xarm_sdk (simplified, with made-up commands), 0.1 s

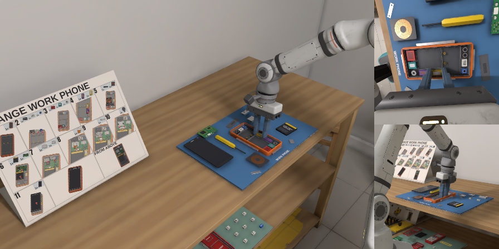R 560 -63 29, -3 16 -99, 95 -29 -8, 26. Camera 306 948 775, 39 -72 -58, -88 -47 0
arm.set_servo_cartesian([560.5, -62.8, 29.3, -175.5, -8.1, 72.4])
arm.set_gripper_position(199)

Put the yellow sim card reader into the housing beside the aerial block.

arm.set_servo_cartesian([561.0, -63.2, 28.7, -175.5, -8.1, 72.4])
arm.set_gripper_position(222)
